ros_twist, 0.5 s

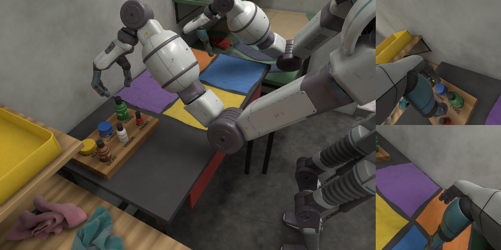R 644 -241 971, 0 0 -100, 100 0 0, 119, tips 21 -14 152, 30 130 154, 6 130 155. L 810 146 1032, 1 0 -100, -69 -72 -1, 56, tips 21 -20 153, 30 -97 155, 5 -96 154. Base. Camera 306 802 1560, 26 -68 -68, -95 -30 -7

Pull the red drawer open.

right_twist: {linear: {x: 0.000, y: 0.000, z: 0.000}, angular: {x: 0.00, y: 0.00, z: 0.00}}
right_gripper: {position: 0.119}
right_thumb: {thumb_x: 0.000, thumb_y: 0.000, thumb_z: 0.000}
right_index: {index_x: 0.000, index_y: 0.000, index_z: 0.000}
right_middle: {middle_x: 0.000, middle_y: 0.000, middle_z: 0.000}
left_twist: {linear: {x: -0.101, y: 0.060, z: -0.003}, angular: {x: 0.00, y: 0.00, z: -0.47}}
left_gripper: {position: 0.056}
left_thumb: {thumb_x: 0.000, thumb_y: 0.000, thumb_z: 0.000}
left_index: {index_x: 0.000, index_y: 0.000, index_z: 0.000}
left_middle: {middle_x: 0.000, middle_y: 0.000, middle_z: 0.000}
cmd_vel: {linear: {x: 0.000, y: 0.000}, angular: {z: 0.000}}
